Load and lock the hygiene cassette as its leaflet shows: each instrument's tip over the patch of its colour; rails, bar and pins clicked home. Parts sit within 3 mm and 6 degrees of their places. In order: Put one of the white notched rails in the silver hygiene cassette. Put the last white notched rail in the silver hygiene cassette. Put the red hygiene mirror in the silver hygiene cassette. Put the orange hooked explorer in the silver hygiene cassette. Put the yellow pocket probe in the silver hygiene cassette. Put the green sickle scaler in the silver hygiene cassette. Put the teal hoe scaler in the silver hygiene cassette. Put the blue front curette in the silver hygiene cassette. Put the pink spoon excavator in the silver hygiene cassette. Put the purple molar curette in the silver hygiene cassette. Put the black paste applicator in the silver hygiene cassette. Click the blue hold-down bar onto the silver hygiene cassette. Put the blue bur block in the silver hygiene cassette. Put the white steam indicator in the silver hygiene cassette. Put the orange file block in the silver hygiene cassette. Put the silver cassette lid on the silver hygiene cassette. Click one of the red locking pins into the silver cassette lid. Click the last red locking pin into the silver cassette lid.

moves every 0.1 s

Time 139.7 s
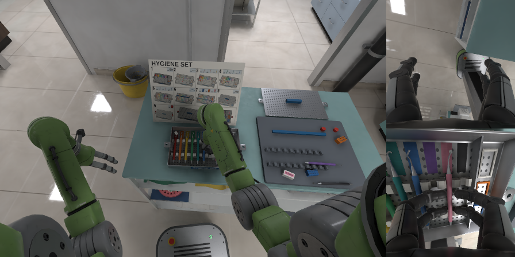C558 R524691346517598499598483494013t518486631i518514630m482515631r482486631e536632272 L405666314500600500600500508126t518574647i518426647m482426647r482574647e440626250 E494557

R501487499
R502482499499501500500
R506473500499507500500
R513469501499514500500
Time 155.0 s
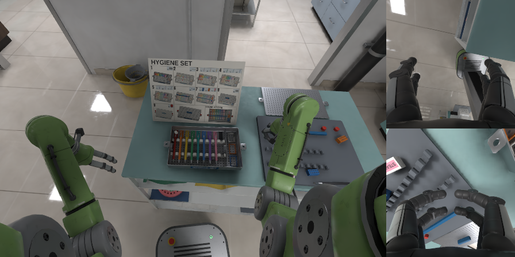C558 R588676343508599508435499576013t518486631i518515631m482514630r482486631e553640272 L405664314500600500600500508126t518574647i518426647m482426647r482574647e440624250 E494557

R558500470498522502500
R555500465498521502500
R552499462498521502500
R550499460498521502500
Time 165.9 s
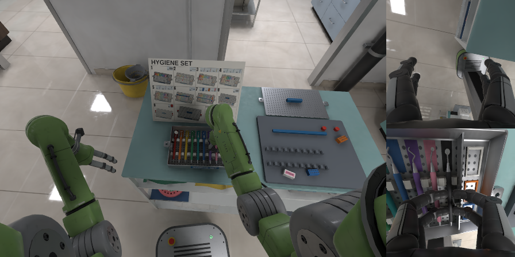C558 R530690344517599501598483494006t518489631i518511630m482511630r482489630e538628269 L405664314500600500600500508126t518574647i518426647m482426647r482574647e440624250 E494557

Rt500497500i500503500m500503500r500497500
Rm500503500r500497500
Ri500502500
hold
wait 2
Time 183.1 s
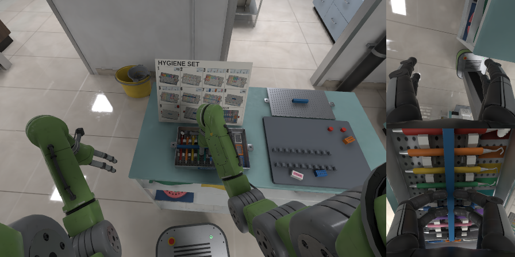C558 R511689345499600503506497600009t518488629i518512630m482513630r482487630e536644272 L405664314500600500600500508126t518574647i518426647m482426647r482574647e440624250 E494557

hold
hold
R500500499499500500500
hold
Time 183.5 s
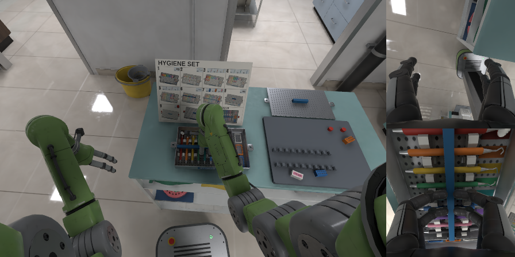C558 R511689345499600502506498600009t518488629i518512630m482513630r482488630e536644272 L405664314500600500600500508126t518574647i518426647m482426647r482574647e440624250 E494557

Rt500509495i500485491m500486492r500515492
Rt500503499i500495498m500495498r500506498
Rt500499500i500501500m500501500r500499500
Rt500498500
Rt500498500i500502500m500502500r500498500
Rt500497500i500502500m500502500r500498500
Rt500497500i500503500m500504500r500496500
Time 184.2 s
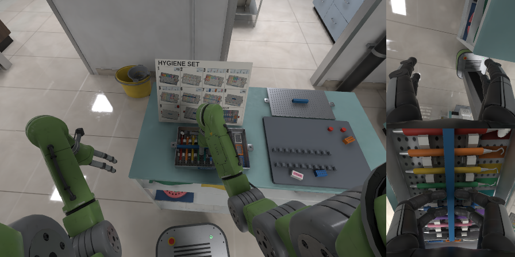C558 R511689345499600502506498600013t518485630i518515630m482515630r482486630e536644272 L405664314500600500600500508126t518574647i518426647m482426647r482574647e440624250 E494557

Ri500503500m500503500r500497500
hold
hold
R501499499t500499501
R501497499m500500501
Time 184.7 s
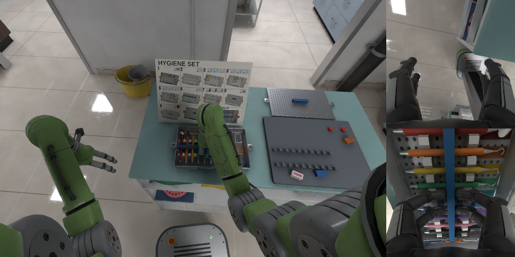C558 R511689345499600502506498600018t518483630i518517630m482518630r482483630e536644272 L405664314500600500600500508126t518574647i518426647m482426647r482574647e440624250 E494557

R501493499r500499501
R500487499
R502481500
R512475500500496499500
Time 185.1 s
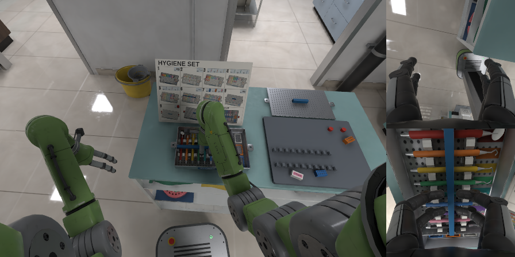C558 R511686345499600503506498600019t518482631i518518631m482518631r482482631e535644273 L405664314500600500600500508126t518574647i518426647m482426647r482574647e440624250 E494557

R525472500500491498500t500497500i500503500m500503500r500497500
R542480501499485497500t500492500i500508500m500508500r500492500
R557491502499480496500t500488501i500512500m500512500r500488500
R564497502500478495500
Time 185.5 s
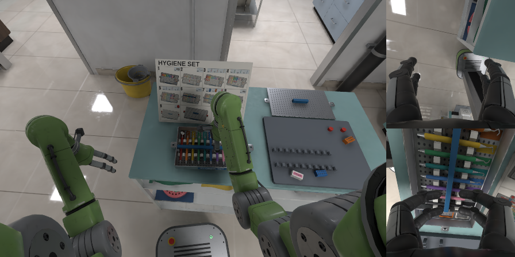C558 R527676345502600503486498599034t518475631i518524631m482524631r482475631e539642273 L405664314500600500600500508126t518574647i518426647m482426647r482574647e441624250 E494557

R565499501500477495500
R565500501501477495500
R565500501501477494500t500500499
R565499501502477494500
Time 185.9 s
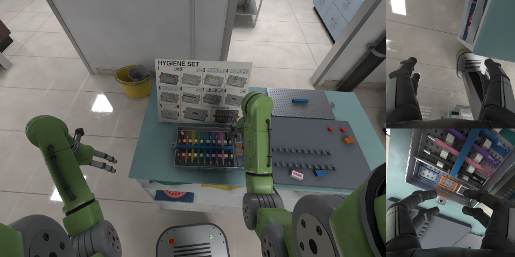C558 R554676346507600506454498589044t519470631i518530631m482530631r482470631e545641270 L405664314500600500600500508126t518574647i518426647m482426647r482574647e440624250 E494557

R565500501502477495500
R565500501502477496500
R566499501503476496500
R566499497504476496500
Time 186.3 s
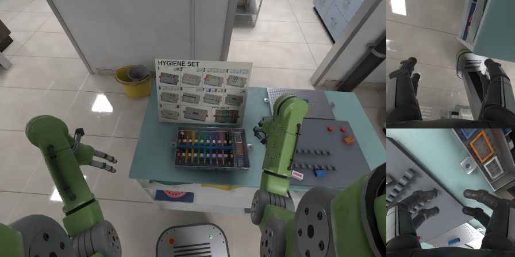C558 R581676346509599511427499568044t519470630i518530631m482530631r482470631e551641271 L405664314500600500600500508126t518574647i518426647m482426647r482574647e440624250 E494557

R565499493504476496500
R563499486504475496500
R561499478505475496500
R555499467505475497500
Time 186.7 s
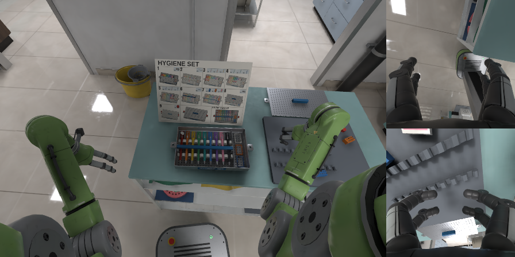C558 R607676340507598520408499538044t519470630i518530631m482530631r482470631e559640269 L405664314500600500600500508126t518574647i518426647m482426647r482574647e440624250 E494557

R548499458505476497500
R539499455504478498500
R531499458504481498500
R522501466503486499500
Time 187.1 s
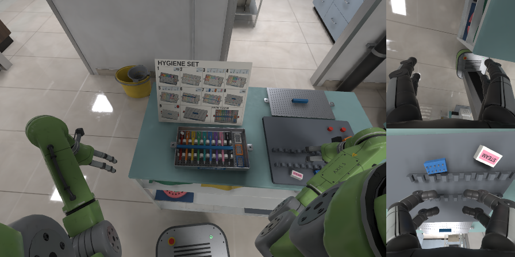C558 R623676325502596528401500510044t519470630i518530631m482530631r482470631e563640263 L405664314500600500600500508126t518574647i518426647m482426647r482574647e440624250 E494557

R515503476501491499500
R508504488500495499500
R503505496
R500504499
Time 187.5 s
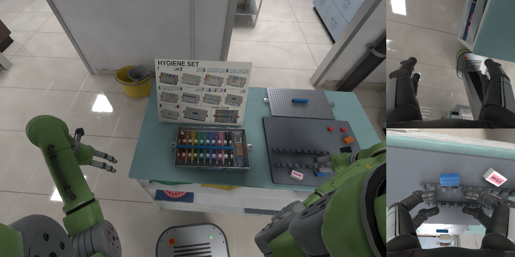C558 R628678317500595530400501498044t519470630i518530631m482530631r482470631e564640261 L405664314500600500600500508126t518574647i518426647m482426647r482574647e440625250 E494557

R499503499
hold
Re499492500
hold
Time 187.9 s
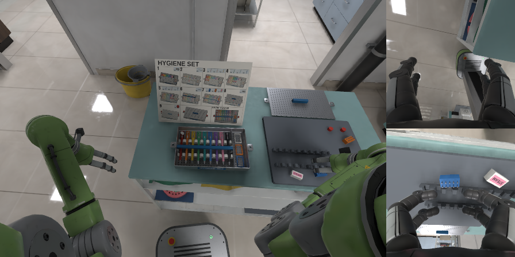C558 R628679317500595530400501498044t519470630i518530631m482530631r482470631e564640261 L405664314500600500600500508126t518574647i518426647m482426647r482574647e440624250 E494557

hold
hold
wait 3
R499499498
hold
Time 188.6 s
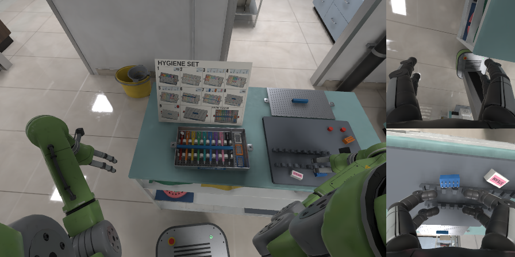C558 R628679317500595530400501498044t519470630i518530631m482530631r482470631e563639261 L405664314500600500600500508126t518574647i518426647m482426647r482574647e440624250 E494557

R499499499
hold
hold
R500504499501499501500
R501510499
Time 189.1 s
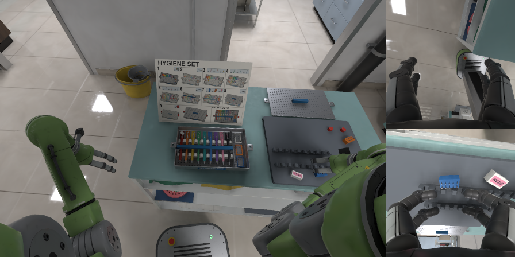C558 R628679317500595530400500497044t519470630i518530631m482530631r482470631e564639261 L405664314500600500600500508126t518574647i518426647m482426647r482574647e440625250 E494557

R501514500
R500516500
R499514499
R499510498
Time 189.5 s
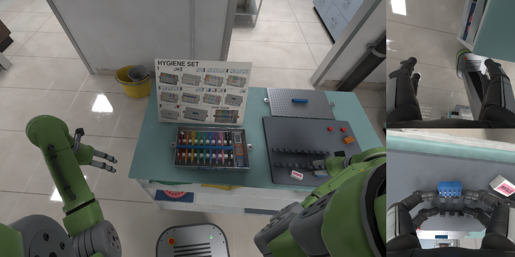C558 R628686317499595531400500497044t519470630i518530631m482530631r482470631e563641261 L405664314500600500600500508126t518574647i518426647m482426647r482574647e440624250 E494557

R500504499
R500501499
hold
Rt500504500i500497500m500497500r500503500
Rt500506500i500495500m500495500r500505500
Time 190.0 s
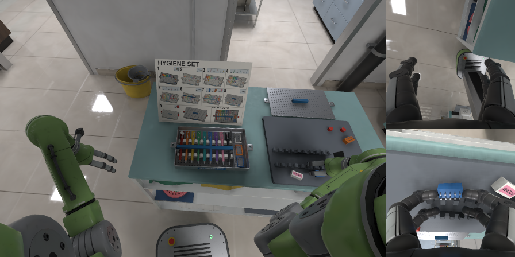C558 R628687317499595531400500497041t519472630i518529631m482529631r482471631e563641261 L405664314500600500600500508126t518574647i518426647m482426647r482574647e440624250 E494557

Ri500495500m500495500r500505500
Rt500499500i500499500m500495500r500505500
Rt500499499i500497499m500498499r500502499
Rt500503498i500492497m500494497r500506497
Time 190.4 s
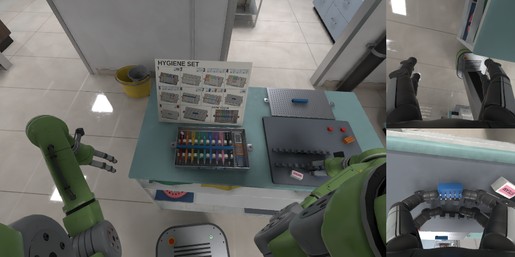C558 R628687317499595531400500497039t519472631i518527631m482524631r482476631e563641261 L405664314500600500600500508126t518574647i518426647m482426647r482574647e440625250 E494557

Rt500507497i500488495m500490495r500510495
hold
Rt500504499i500494499m500499500r500502500
Rt500505499i500494498m500501501r500499501
Rt500507498i500490497m500498500r500502500
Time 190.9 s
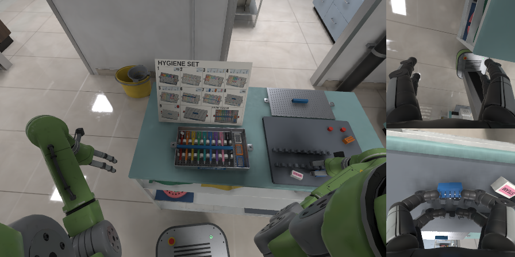C558 R628687317499595531400500497036t519474630i518525630m482517627r482483628e563641261 L405664314500600500600500508126t518574647i518426647m482426647r482574647e440625250 E494557

Rt500510497i500487496m500495499r500505499
Rt500510497i500486496m500494499r500506499
R499499499t500508498i500488497m500498500r500502500
R499493499t500507498i500490498m500502502r500497502
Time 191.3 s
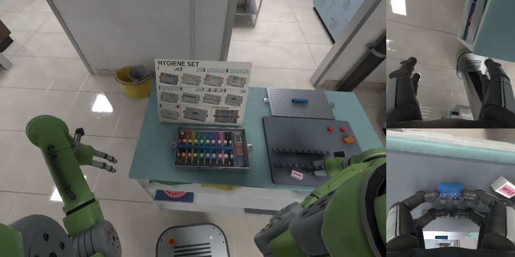C558 R628687317499595531400500497035t519474631i518525631m482512627r482488627e563641261 L405664314500600500600500508126t518574647i518426647m482426647r482574647e440625250 E494557

R498486500501499501500t500506498i500492498m500505502r500495502
R493477505501496501500t500505498i500493498m500505502r500495502
R485474511501491501500t500504498i500494498m500504502r500496502
R473480522501484502500m500503501r500497501
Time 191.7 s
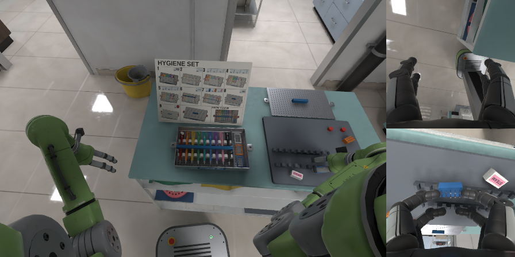C558 R625679320496595531400499491035t519475632i518525632m482517629r482483629e563639262 L405664314500600500600500508126t518574647i518426647m482426647r482574647e440624250 E494557

R462488531502479503500t500503499i500495498m500503501
R456495535502475504500r500498501
R454498535502474504500i500496498
R451498530502473505500
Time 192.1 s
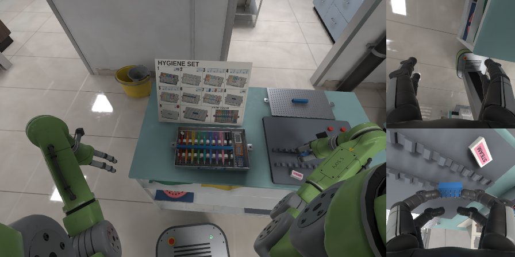C558 R608676334482594530409496458035t519475632i518525632m482519630r482480630e563637267 L405664314500600500600500508126t518574647i518426647m482426647r482574647e440624250 E494557

R448498523502472505500r500499500e495492511 Le500501500
R444498514501470505500
R443499505501470505500i500495498
R442499496500471506500t500503498i500494498m500499500r500501499
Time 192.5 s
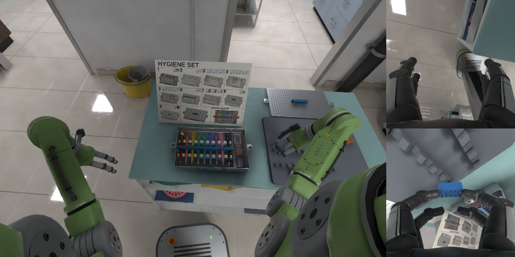C558 R585677341465592519435491425035t519475632i518526632m482520630r482480630e560636270 L405665314500600500600500508126t518574647i518426647m482426647r482574647e440626250 E494557

R443498490499472505500t500504498r500502499
R444498485499473505500i500493497m500498499r500503499
R445499481499474505500t500505498i500492497m500498499
R451499481499476504500
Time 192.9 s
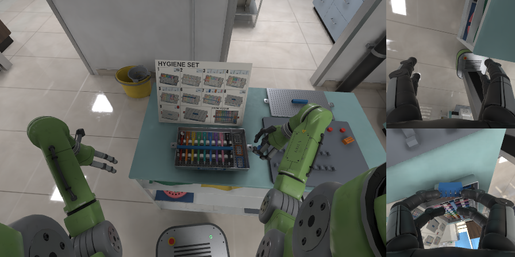C558 R561676336455589502469487406035t519475631i518526632m482518629r482482629e553634268 L405665314500600500600500508126t518574647i518426647m482426647r482574647e440626250 E494557

R458499483498480503500i500493497
R468499487498485503500t500504498r500499500
R478500490499489503500m500501500
R488503494i500494498m500502501r500498501
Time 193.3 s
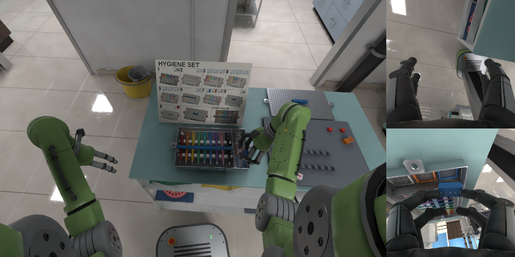C558 R547676331453588490493485401035t519475631i518526632m482517629r482482629e549631265 L405665314500600500600500508126t518574647i518426647m482426647r482574647e440626250 E494557

R496505497500498501500t500503499i500495498
R500504499
R501503500
Rr500499500
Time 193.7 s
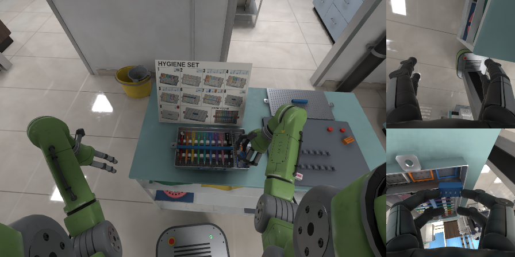C558 R546678330452587489495485401035t519475632i518526632m482519630r482481630e549632265 L405665314500600500600500508126t518574647i518426647m482426647r482574647e440626250 E494557

Rm500501500
hold
hold
Rt500504498i500494498m500499499r500501499
Ri500493498m500498499r500502499
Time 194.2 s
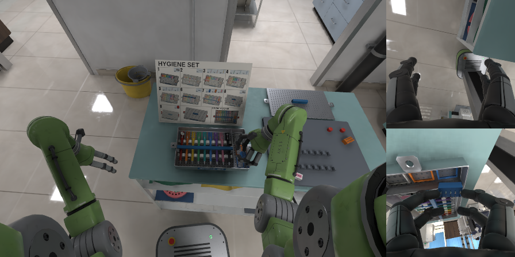C558 R546678330452587489495485401035t519475631i518526632m482519630r482480630e549632265 L405665314500600500600500508126t518574647i518426647m482426647r482574647e440626250 E494557

Rt500505498
R501500499i500492497m500497499r500503499
Rm500498500
Ri500493497m500499500r500501500
Rm500501500r500499500
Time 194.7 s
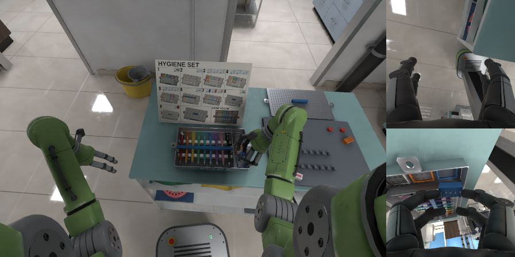C558 R546678330452587489495485401035t519475632i518526632m482517629r482483629e549632265 L405665314500600500600500508126t518574647i518426647m482426647r482574647e440626250 E494557

Rt500504498i500494498m500502501r500498501
R498503498499499498500t500503498i500495498r500497501
R497507498498499496500m500502501
R497512499498499496500t500503499e498502501
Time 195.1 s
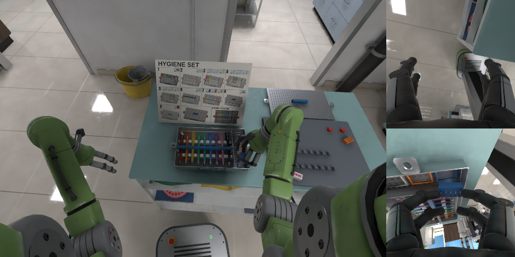C558 R545680330455589487495483402035t519475631i518526632m482519630r482480630e549632265 L405665314500600500600500508126t518574647i518426647m482426647r482574647e440626250 E494557

R498515499499499497500i500496498e499502501
R499516498i500495498
R499514499
R500510499500500500500i500494498m500499500r500501500
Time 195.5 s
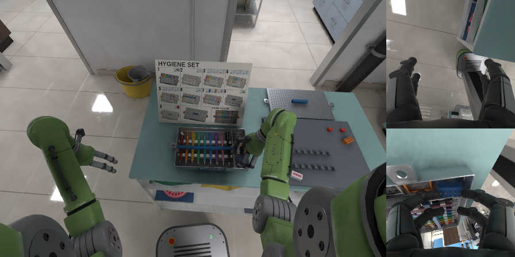C558 R545687330457589485495482402035t519475632i518525632m482519630r482480630e548634265 L405665314500600500600500508126t518574647i518426647m482426647r482574647e440626250 E494557

R500507499t500504498
Rt500505498i500493497m500498499r500502499
R500501499
R501499500t500504498i500494498r500501500
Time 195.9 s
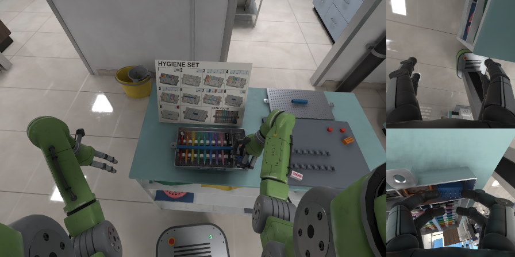C558 R545688330457589485496482402035t519475632i518525632m482518629r482482629e548635265 L405665314500600500600500508126t518574647i518426647m482426647r482574647e440626250 E494557

R502499500
R502499501m500501500
R502500501r500499501
R501501500m500501501
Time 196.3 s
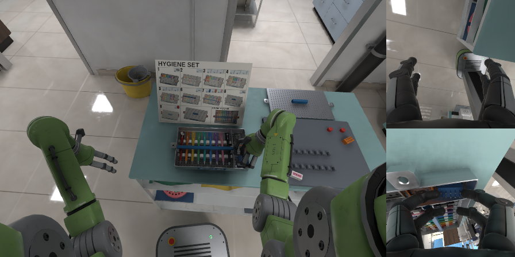C558 R546688330457589485496482402035t519475631i518526632m482518629r482482630e549635266 L405665314500600500600500508126t518574647i518426647m482426647r482574647e440626250 E494557

R500501499t500503499i500496498r500499500
Rt500501500i500498500m500499500r500500499
Rt500499500i500501500m500500499
Rt500498500m500501499r500499500
